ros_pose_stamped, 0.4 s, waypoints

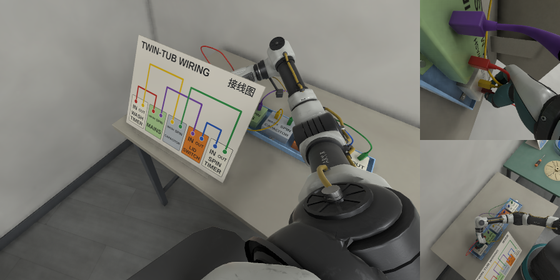R 561 -461 61, 78 17 -60, -22 97 -1, 0, tips 13 36 124, 16 57 125, 7 45 63, -10 42 56, -22 42 51. Base. Camera 79 -46 557, 49 -36 -80, -56 -83 3
pose: {position: {x: 0.5615, y: -0.4611, z: 0.0608}, orientation: {x: -0.103, y: 0.888, z: 0.047, w: 0.446}}
gripper: {position: 0.0000}
thumb: {thumb_x: 0.0128, thumb_y: 0.0363, thumb_z: 0.1236}
index: {index_x: 0.0159, index_y: 0.0574, index_z: 0.1254}
middle: {middle_x: 0.0065, middle_y: 0.0445, middle_z: 0.0629}
ring: {ring_x: -0.0105, ring_y: 0.0422, ring_z: 0.0563}
little: {little_x: -0.0219, little_y: 0.0419, little_z: 0.0514}
base: {forward: 0.0000, left: 0.0000, turn_left: 0.000}

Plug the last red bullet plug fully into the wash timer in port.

pose: {position: {x: 0.5623, y: -0.4643, z: 0.0524}, orientation: {x: -0.160, y: 0.881, z: 0.075, w: 0.440}}
thumb: {thumb_x: 0.0199, thumb_y: 0.0717, thumb_z: 0.1058}
index: {index_x: 0.0235, index_y: 0.0217, index_z: 0.1048}
middle: {middle_x: 0.0065, middle_y: 0.0448, middle_z: 0.0635}
ring: {ring_x: -0.0105, ring_y: 0.0432, ring_z: 0.0553}
little: {little_x: -0.0214, little_y: 0.0416, little_z: 0.0514}
base: {forward: 0.0003, left: 0.0000, turn_left: 0.000}
